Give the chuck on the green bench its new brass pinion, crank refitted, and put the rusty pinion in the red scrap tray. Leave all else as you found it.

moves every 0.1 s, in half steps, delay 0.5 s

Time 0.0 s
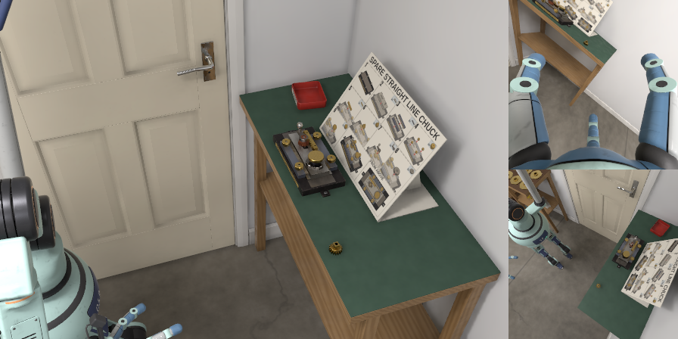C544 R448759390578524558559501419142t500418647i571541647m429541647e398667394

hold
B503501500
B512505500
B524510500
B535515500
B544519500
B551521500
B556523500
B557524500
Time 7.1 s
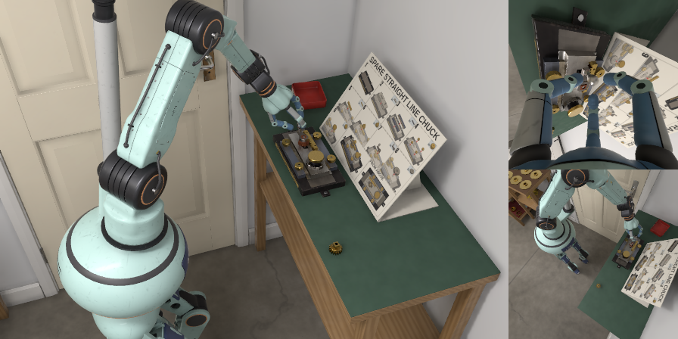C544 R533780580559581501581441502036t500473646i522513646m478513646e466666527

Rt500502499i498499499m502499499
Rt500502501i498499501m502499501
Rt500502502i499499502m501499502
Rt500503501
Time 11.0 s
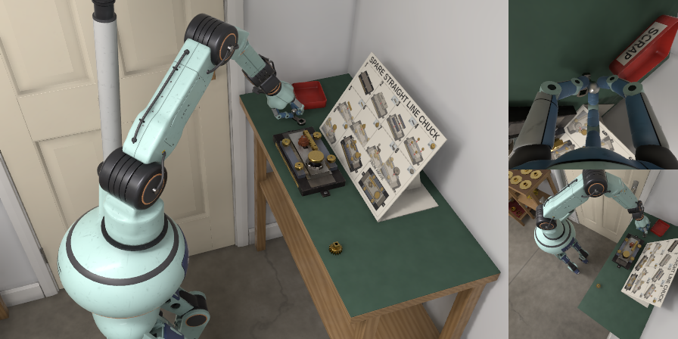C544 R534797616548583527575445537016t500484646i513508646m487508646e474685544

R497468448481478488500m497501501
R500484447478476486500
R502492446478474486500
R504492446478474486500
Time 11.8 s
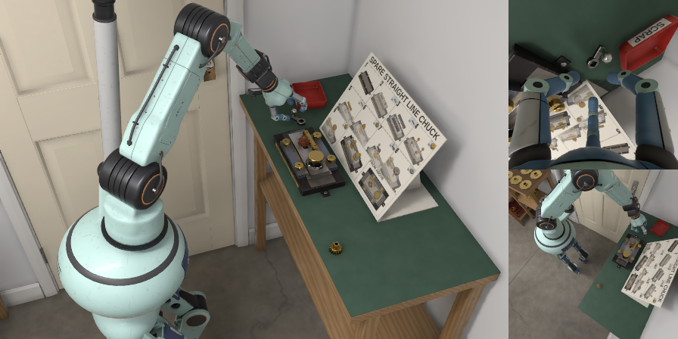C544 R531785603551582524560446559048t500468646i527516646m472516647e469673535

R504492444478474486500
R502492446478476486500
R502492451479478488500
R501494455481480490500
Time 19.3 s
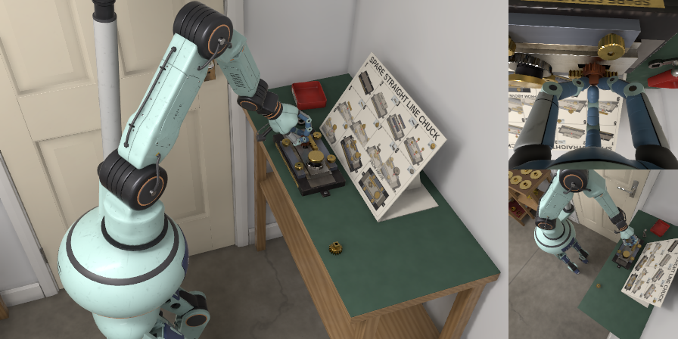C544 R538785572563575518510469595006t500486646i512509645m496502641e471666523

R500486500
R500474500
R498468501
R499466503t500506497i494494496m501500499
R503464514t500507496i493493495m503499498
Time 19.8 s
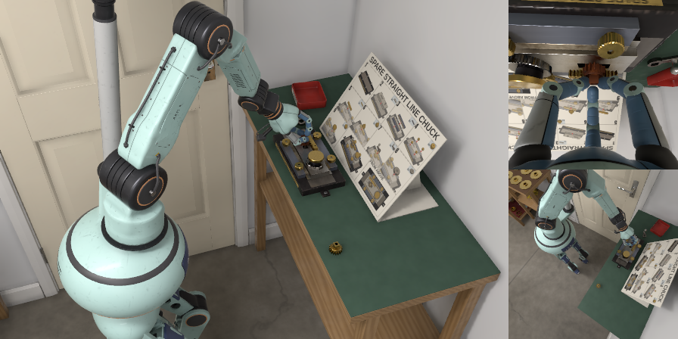C544 R538785572563576519510468594007t500486646i512509646m495503643e471666522

R507466532t500509496i491492494m504498497
R512482559t500510496i490490494m505497497
R517500585t500511495i489489493m505497497
R519508597t500512494i487488492m505497497
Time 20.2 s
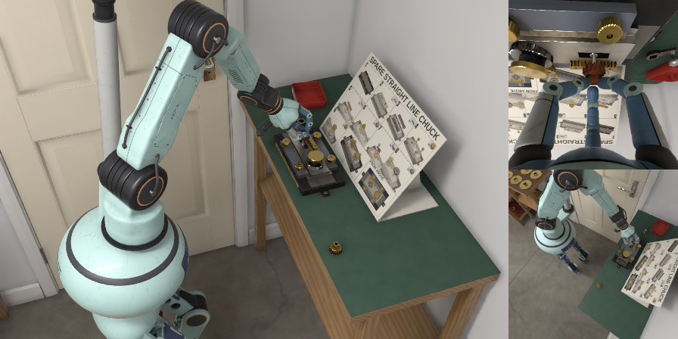C544 R538779572563576519510468594007t500486646i512509646m495503643e469663519

R519510602i487487491
R519510602502498499500
R520508599i488487491
R520508599
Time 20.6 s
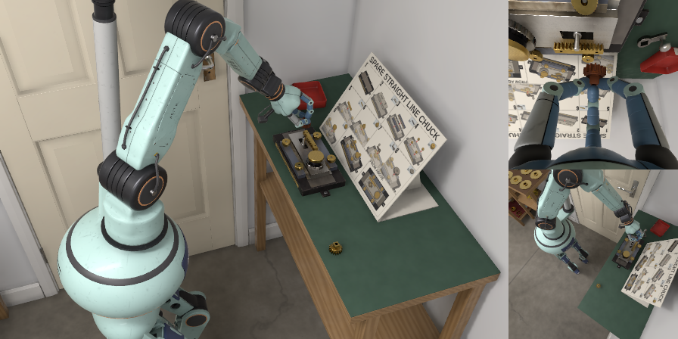C544 R540774582563576519510468594004t500487646i511509645m498501641e467663520

R521510601
R519510603
R520510599
R518516593501500497500
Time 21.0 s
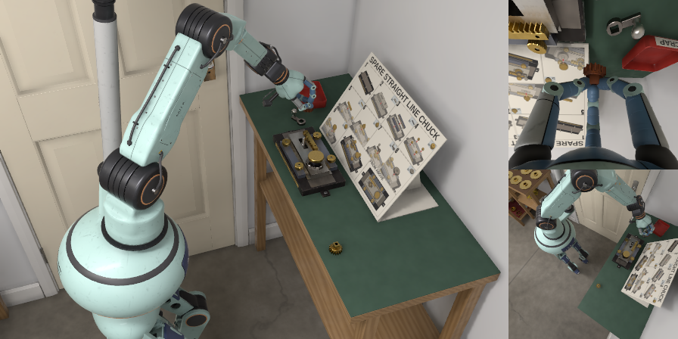C544 R545777604562576519510468594003t500487646i511509645m498501640e470673533

R516524583
R512532559i489486491
R509536531
R506524511
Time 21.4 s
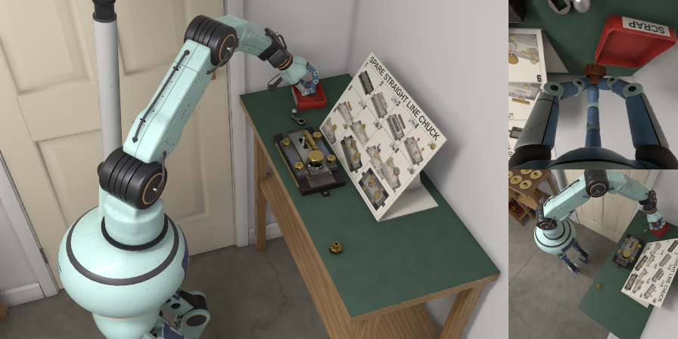C544 R549779627562576519510468594003t500487646i511509645m498501640e473687547

hold
hold
hold
R501510502i489485491m503498498
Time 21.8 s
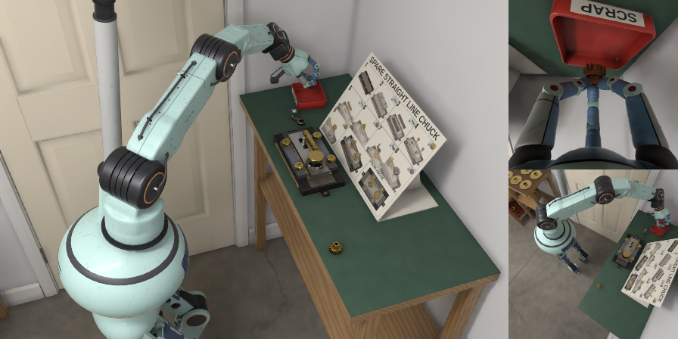C544 R552785642562576519510469594003t500487646i511509645m498501640e474707558

R501522502
R500528500
R500526500
R498524501
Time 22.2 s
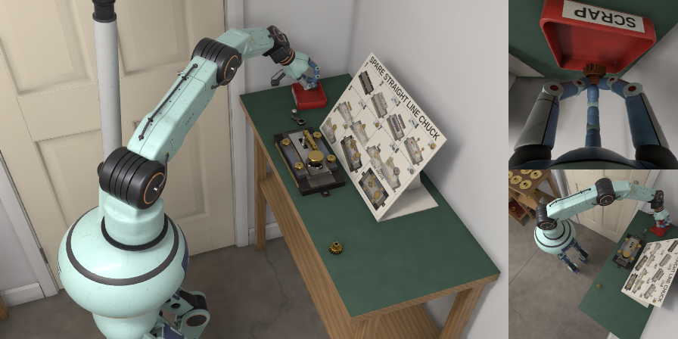C544 R552787643563575519509468594003t500487646i511509645m498501640e474710559

R499524503
hold
R500504500
hold
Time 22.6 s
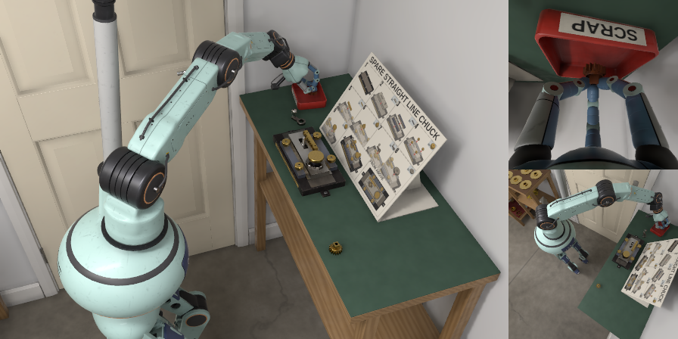C544 R552792643563575519509468594003t500487646i511509645m498501640e474713560

Rt500513493i489484490
Rt500510495i492488493m502499499
Rt500503498i497496498m501500499
R498498501t500499500i501501500m499501500
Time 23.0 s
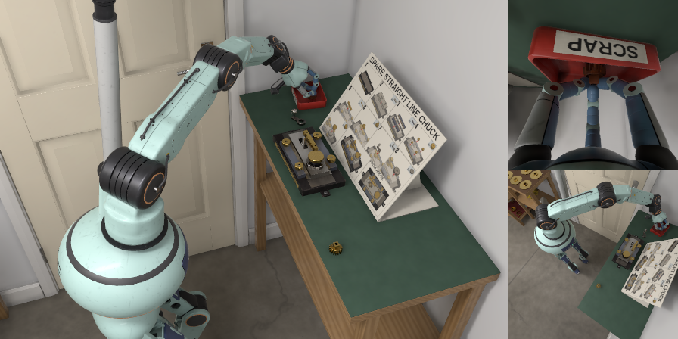C544 R552795644563575519509468594003t500487646i511509645m498501640e475716561

R497496499t500497500i502501500m497502500
R497494499t500495500i504502500m495503501
R492480496t500483500i516508500m480511504
R488464489500502500500i515507500m479512505
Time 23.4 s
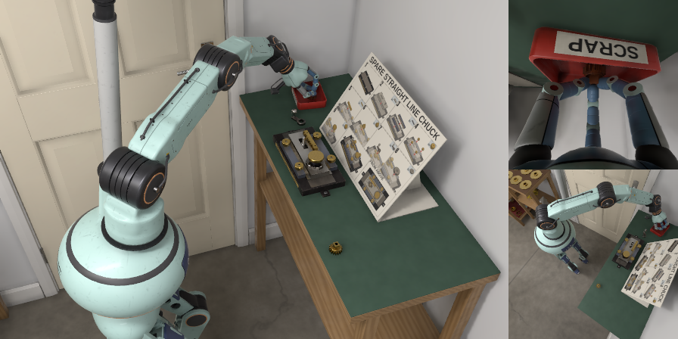C544 R552796643563575520509468594004t500487646i512509645m498501640e475716560

R489454468500506500500i510504500m482510504
R495452443500512500500i503501501m490506503
R503460418497520499500
R511472405497524497500m497502501
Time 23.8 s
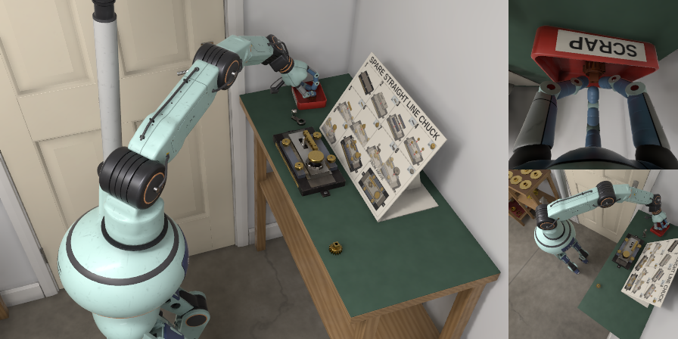C544 R552794643563575520509468594012t500482646i515511646m495503641e474715560

R516478401497524497500
R515480397497524499500
R512484396497526499500
R512486396495526498500
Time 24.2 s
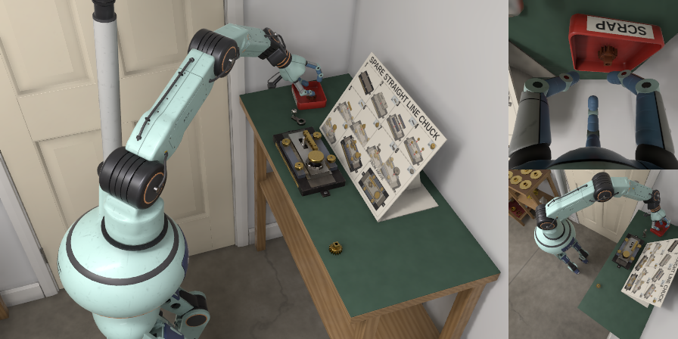C544 R550784634565575516515467593046t500468646i528516646m475515646e473702556

R511488399495526498500
R509490397497526499500
R508492396497526499500
R508494396497526497500
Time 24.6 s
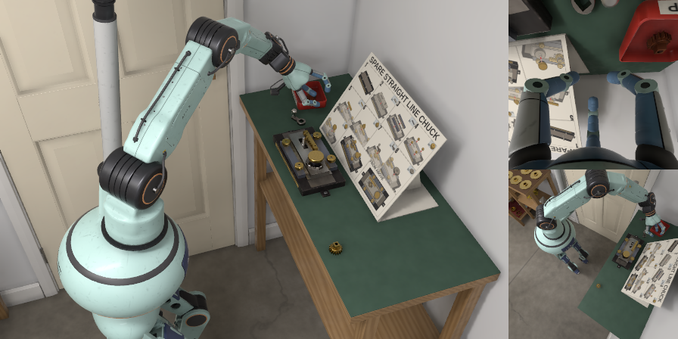C544 R553779611568574503531468590048t500468646i527516647m473516647e474689547

R507498398497526497500
R504500397497526497500
R503502395495526498500
R500504398496526499500
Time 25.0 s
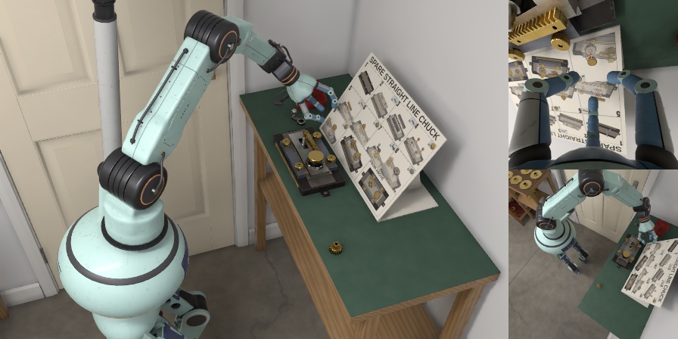C544 R555777588568572489547469583048t500468646i527516647m473516647e474680539

R498508399497526499500
R497510395497526497500
R495512396497526497500
R494516398497526499500
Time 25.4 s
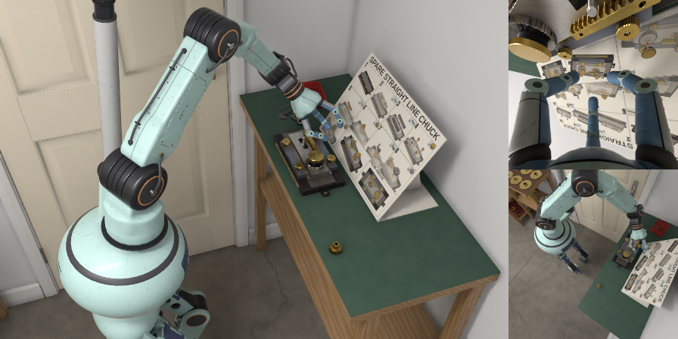C544 R556776565566570475561469573048t500468646i527516647m473516647e475674531

R494518398497524499500
R492518399497524497500
R490520400497526497500
R489524402497524497500
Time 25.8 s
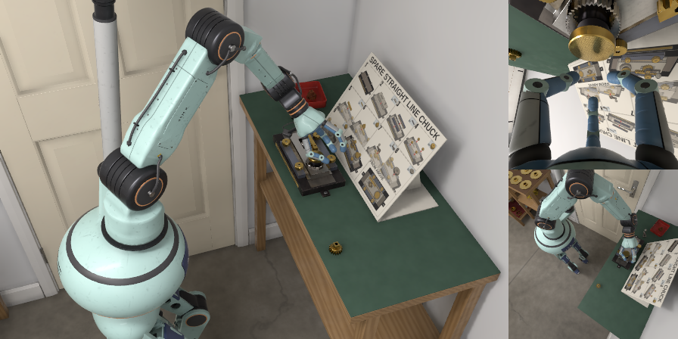C544 R555778541562569461573469561048t500468646i527516647m473516647e477671524

R489526402497524497500
R487528403499524498500
R487526409499522498500
R487524415497520499500
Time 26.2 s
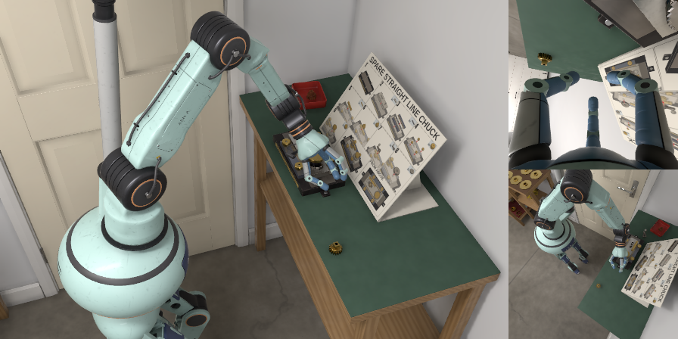C544 R553782518554567449583468546048t500468646i527516647m473516647e480670518

R489520432497516499500
R494514451497512499500
R496506476
R498502494500502500500
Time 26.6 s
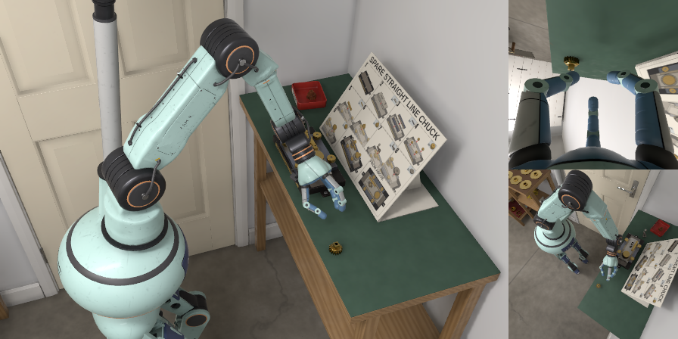C544 R550788496546566440589467531048t500468646i527516647m472516647e485671512

hold
hold
R507510491499502498500t500505501i495497500m505497500
R514520480501504497500t500511501i491494500m509495500
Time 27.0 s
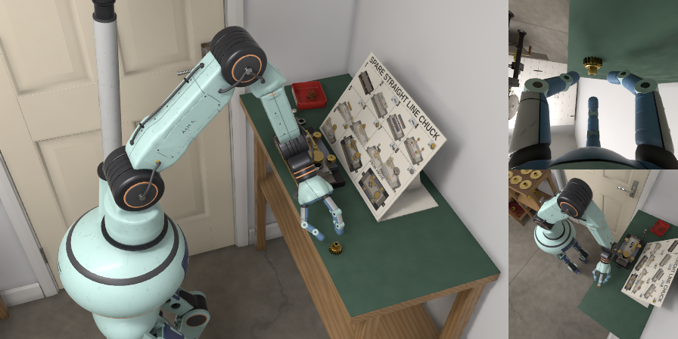C544 R548792483539564434592466522048t500468646i527516647m472516647e489673508

R515522476502504499500t500501500i497498499m503499499
R514518480501504497500t500506498i491495497m509495497
R509514488t500503499i498499499m502499499
Rt500509498i492496498m507496498
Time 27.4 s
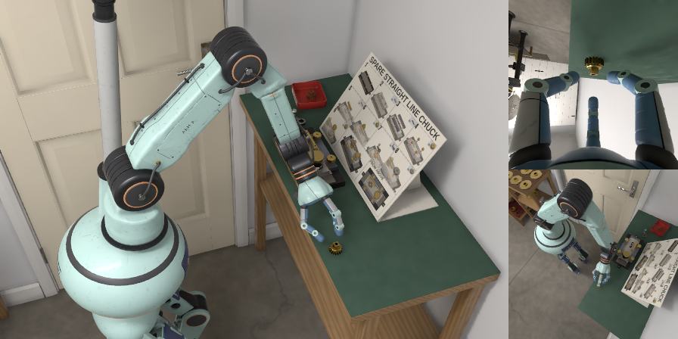C544 R548792482539564434592466521047t500468646i527516647m473516647e490673507

R500500500t500511496i489494495m510494495
Rt500499501i500500501m499500501
Rt500496502i505502503m498501503
Ri505502503
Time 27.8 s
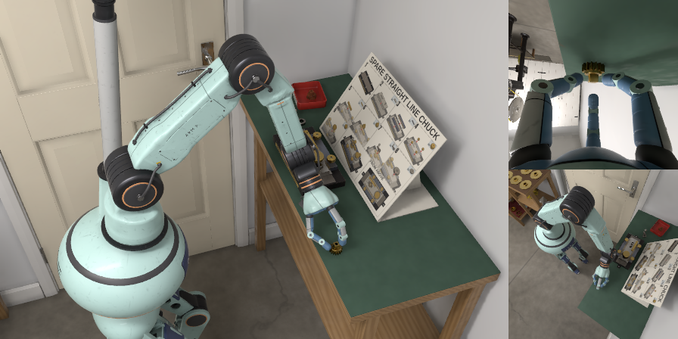C544 R551797478538564433592464518030t500475646i519511645m481511645e494677506

Rt500504499i496497499m504498499
Rt500510496i487493494m511494494
Rt500503501i497498501m503498501
Rt500496502i505502502
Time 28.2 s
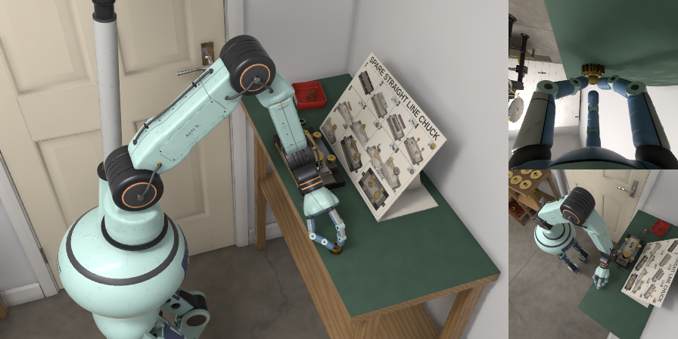C544 R551797477538564433592464518019t500481645i514509644m486508644e494678506

Rm498501504
Rt500503499i496497499m502499499
Rt500510496i489493495m509495494
Rt500514494i483490491m514492491
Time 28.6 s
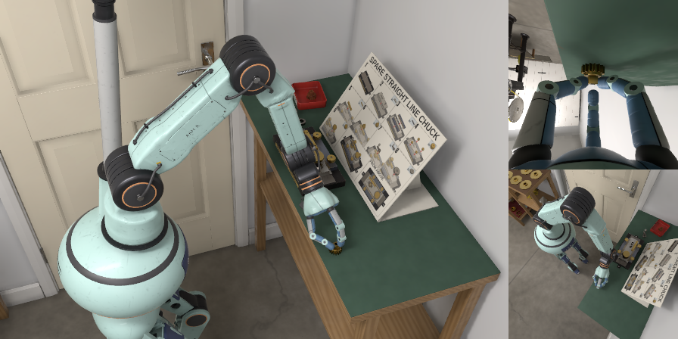C544 R551797477538564433592464518012t500484645i511508644m490506643e494678506

Rt500510496i488492493m509495494
Rt500505498i495494497m500500501
Rt500506498i495492497m500500501
Rt500507497i494491496m501499500
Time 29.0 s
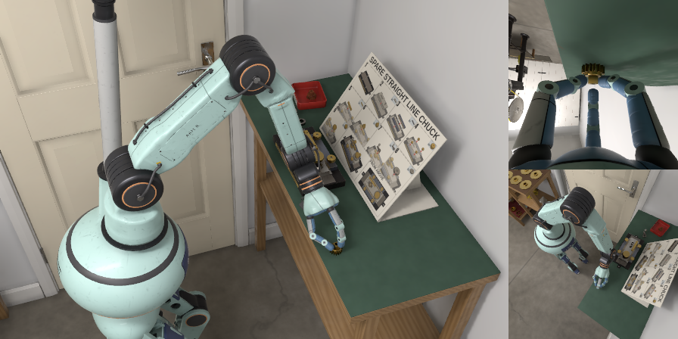C544 R551797477538564433592464518014t500482646i513508646m489506646e494678506

Rt500504498i498493498m498501501
hold
hold
R499478504500498500500
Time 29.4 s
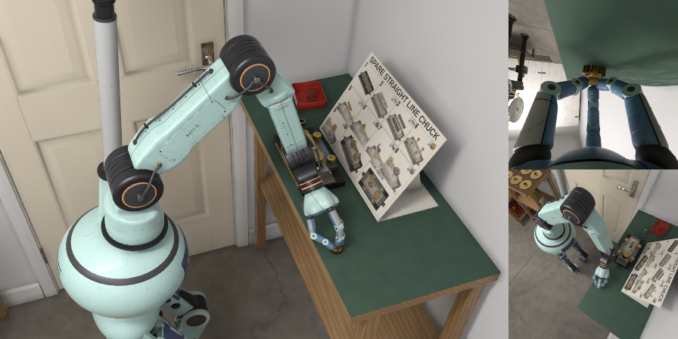C544 R551797477538564433592464518006t500485646i509508645m496502642e494678506

R498458511500494500500
R491454535498484501500
R488458562498474501500t500506498i496494497
R486468575498468501500t500507497i494493496m502499499
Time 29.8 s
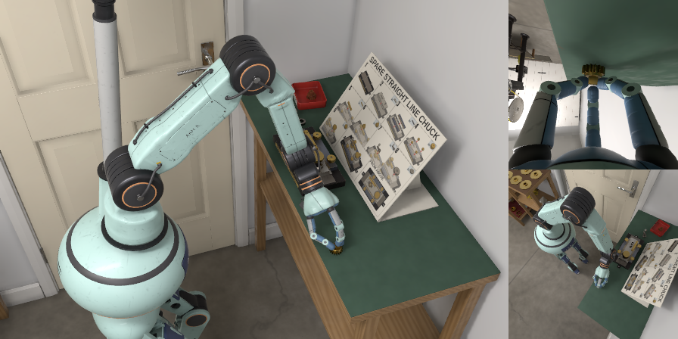C544 R551797477538564433592464518007t500484646i511508646m495503643e494678506

R485476579498464501500t500508497i493492495m503498498
R486480581498462501500t500509496i491491494m505498497
R486480581498464501500t500510495i490490493m505497497
R485478579498464501500t500511494i489488491m505497496
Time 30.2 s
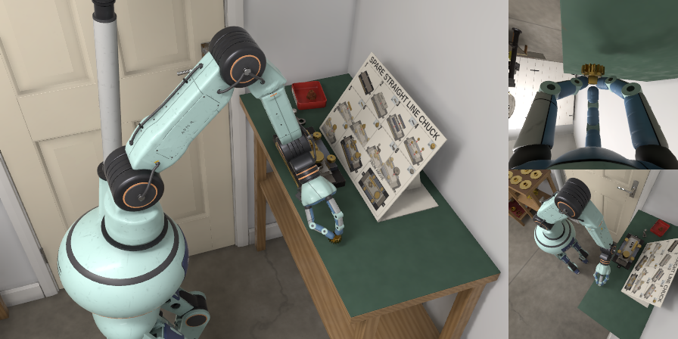C544 R550789483544564437590465526008t500484646i511507646m494503643e489672506

R487478579498464501500m504498497
R487480579498464501500i489488492
R486480581498462501500m503499499
R486480581498462501500
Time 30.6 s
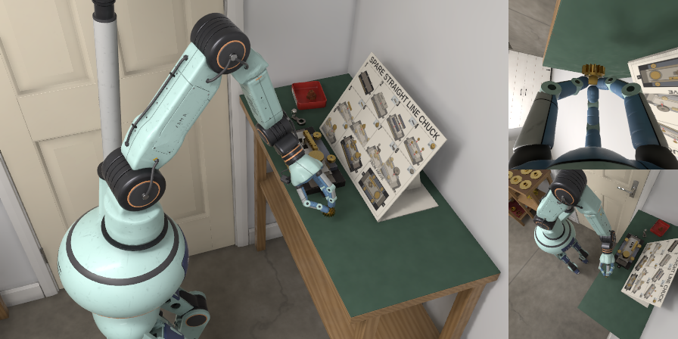C544 R548783502559563450579466551005t500484646i510507646m497501641e480667510

R485482579498462501500
R488482581500462500500
R488482581500464500500
R487484579499464503500i489487491m503499498
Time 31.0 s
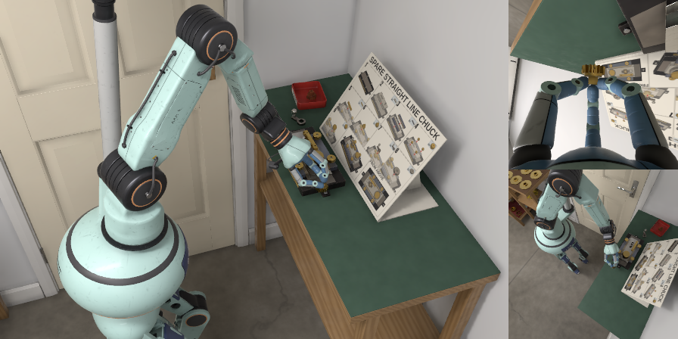C544 R545779520571562467562467571004t500485645i510507645m498501640e473663513

R488486581498462501500
R488490581498462501500
R486496581498462501500
R489502576500464500500
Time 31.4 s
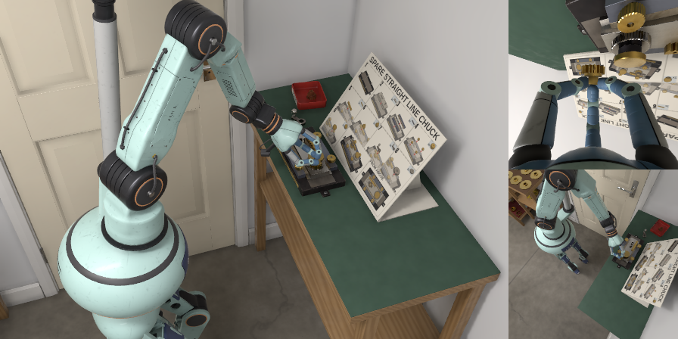C544 R542774539577562487539468586003t500485645i510507645m499501640e468660514

R489510572500466500500
R491524554501474502500i490486491
R495534534501484502500
R498524513500492500500
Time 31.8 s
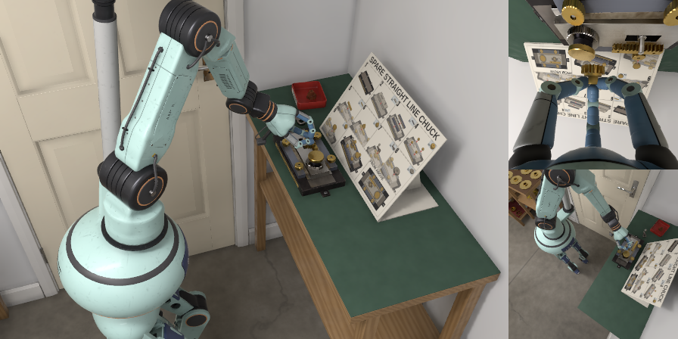C544 R539772557577563508514470594003t500485645i511507645m499500640e465659515

hold
hold
hold
R502502499506504500500
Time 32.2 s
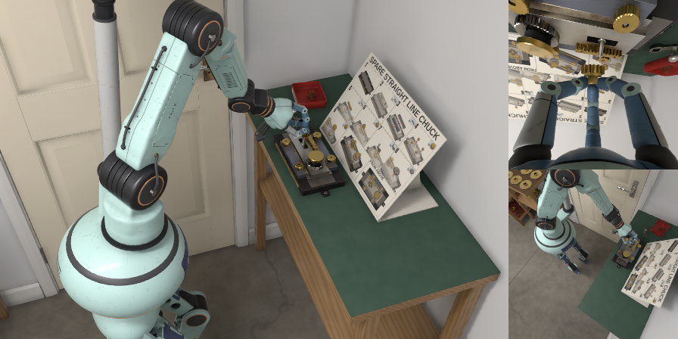C544 R537776571574563524494471595003t500485645i511507645m499500640e466661518

R502504499512506498500
R502506499514508497500
R502504499514508497500
R500502500
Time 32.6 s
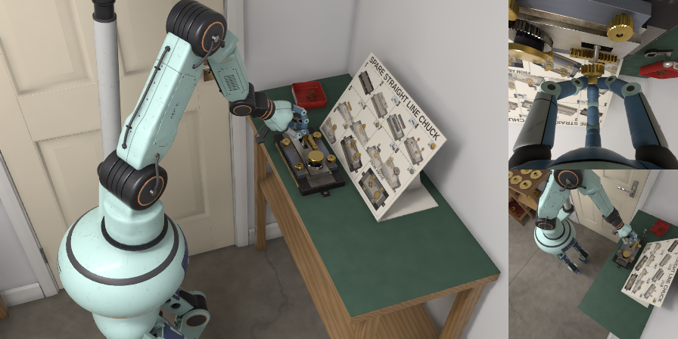C544 R537778572573563526491471595003t500485645i511507645m499500640e468663520

hold
hold
R498502501503500501500
Ri490486491m502500499
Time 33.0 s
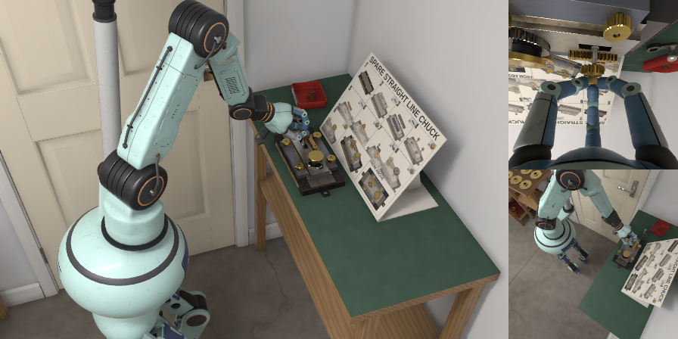C544 R538779572575560527496463593003t500485645i511506645m499500640e469664521

R498504501
R498504501
R500506500
R500508500
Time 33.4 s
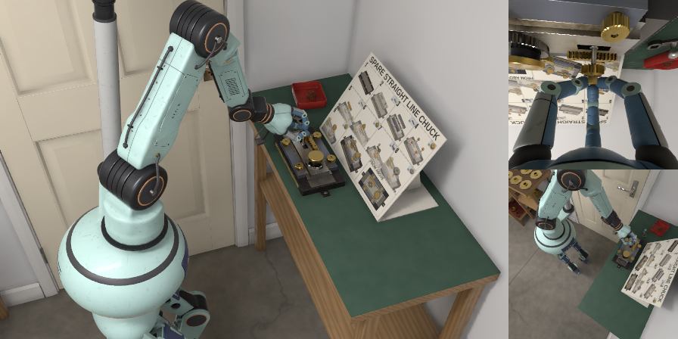C544 R538779572576559528496461592003t500485645i511506645m499500640e469664522

hold
hold
hold
R502506499499502503500
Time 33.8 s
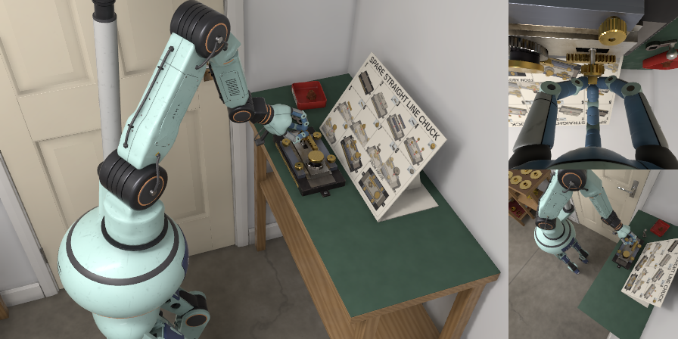C544 R537780573576559528496460592003t500485645i511506645m499500640e469665522

R502512499
R500516500499502503500
R500516500
R500516500
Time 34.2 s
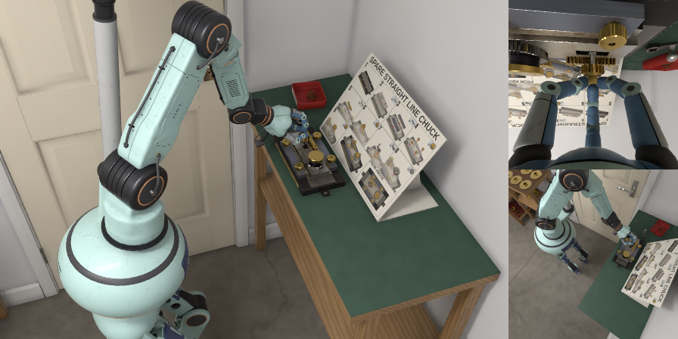C544 R537781573576559528497460592003t500484645i511506645m499500640e470666523

R500514500
R500508500
hold
hold
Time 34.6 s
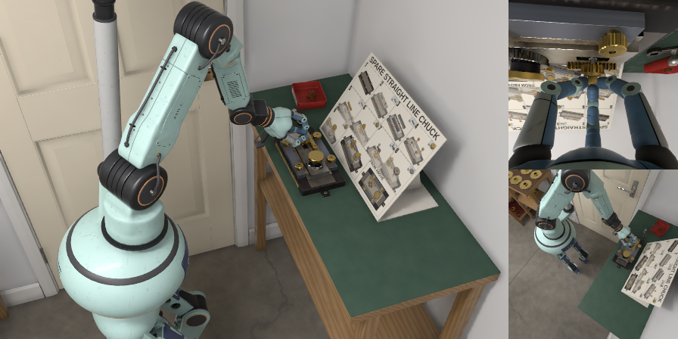C544 R537783572575560527499461592003t500484645i511506645m499500640e471667524

hold
Rt500506497i495493496m501499499
R498500501t500499500i499500500m501500500
Rt500498500i502501500m498501500
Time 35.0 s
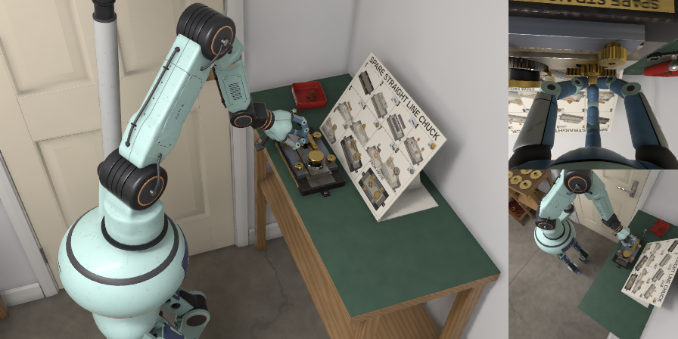C544 R537786572575560527499461592003t500484645i511506645m499500640e472669526

R497496499t500496500i504502500m496502501
R490482497t500489500i511505500m486508503
R482468498498498501500t500484500i516508500m479512505
R479464514493488498500t500489501i512507501m480512505
R480470533490480495500m486508504
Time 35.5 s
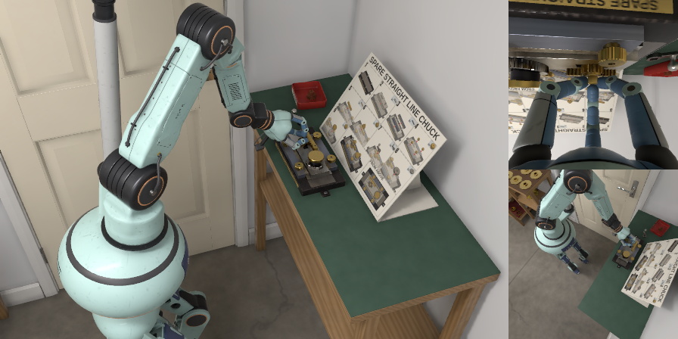C544 R537786572575560527499461592005t500483646i512507646m499500640e472668526

R485486548487474494500m492505502
R492500556485470495500
R493510560483470493500
R495516559483470493500
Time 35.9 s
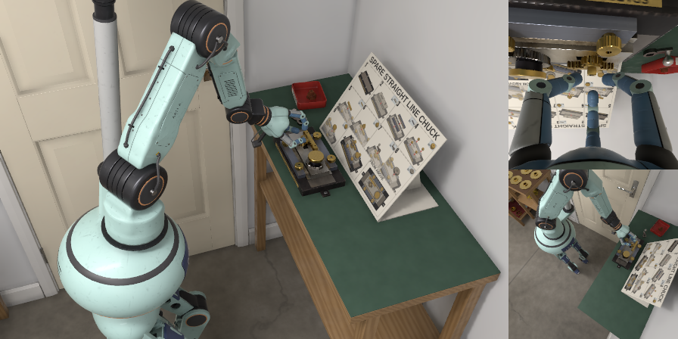C544 R535781572575561527497462592034t500470646i524513646m484509643e469665523

R495520557485470495500
R493522558485468495500
R493526560485468493500
R495530557485470493500
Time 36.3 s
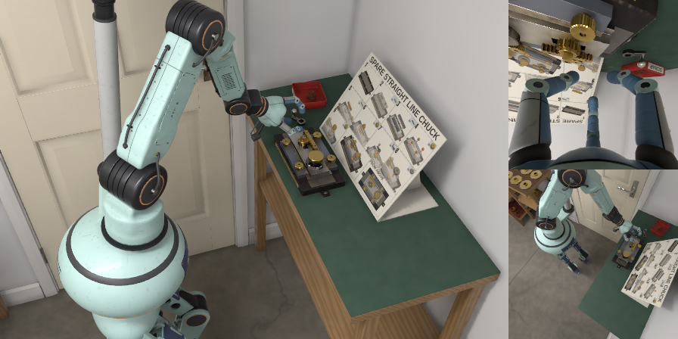C544 R532778584571561536476473593047t500467647i527516647m473515646e467664524

R494532555485472495500
R494532551486474496500
R495526540490478497500
R497518529492484496500
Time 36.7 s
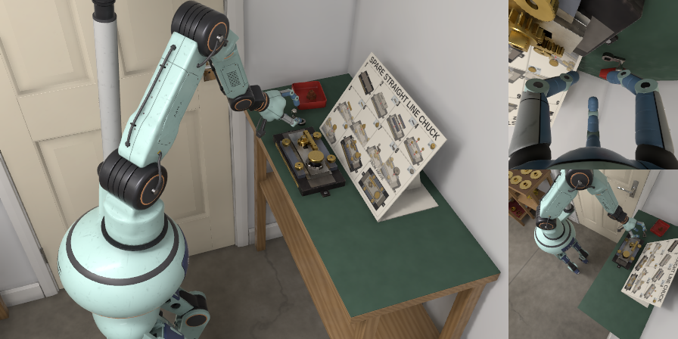C544 R530783597565563544454486588048t500467647i527516647m473516646e469669529

R498510513
R499502504500498500500
hold
hold
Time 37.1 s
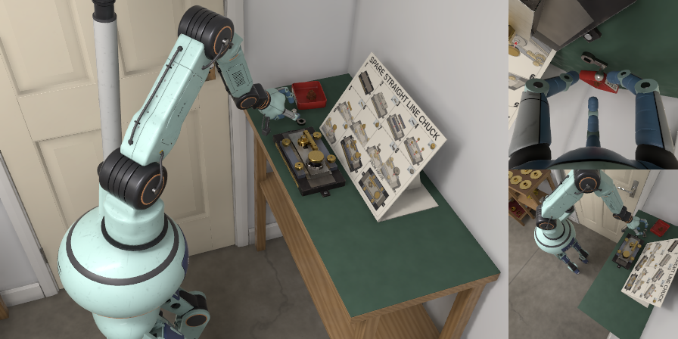C544 R529790609558565549437498578048t500467647i527516647m473516646e471675536

R509508507t500506500i495497500m504498500
R518518515t500502500i498499500m501500500
R523524517500498500500t500505498i494496498m506497498
R522520515t500505500i496498500m503498500
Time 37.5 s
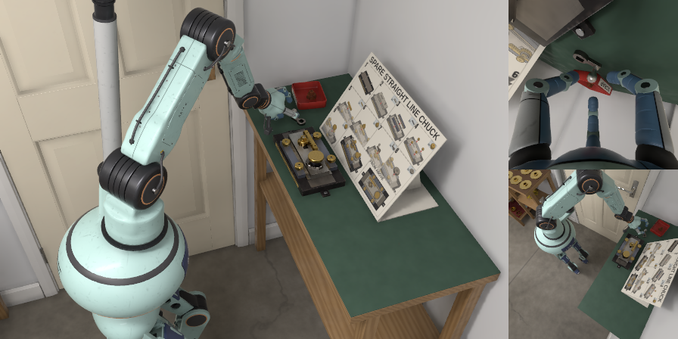C544 R529792612556566550433500574048t500467647i527516647m473516646e472678538

R512512511
Rt500503501i497499501m502499501
Rt500504500i497498500m503498501
Ri497498500m503498500
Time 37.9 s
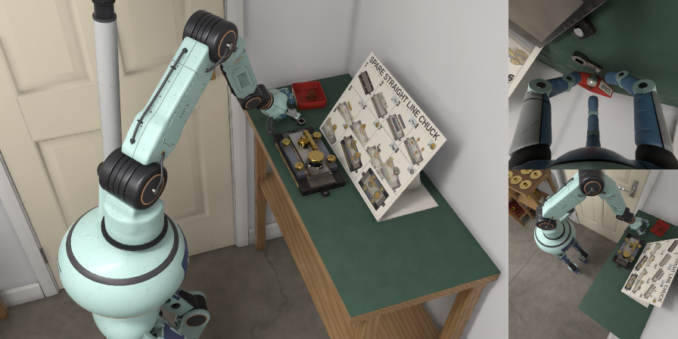C544 R531795614556566551433500574042t500471647i525514647m475515646e474680540

Rt500502500m501499500
Rt500505499i494496498m505497498
Rt500508497i490494496m509495496
Rm509495496
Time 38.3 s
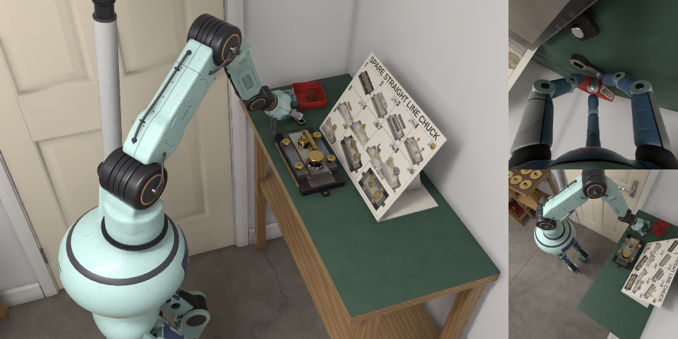C544 R533797616555566551432500573033t500476647i521512647m478513646e476684541

Rt500506498i493496497m507496498
Rt500504499i496497498m503498499
Rt500502499i497498499m501500500
hold
hold
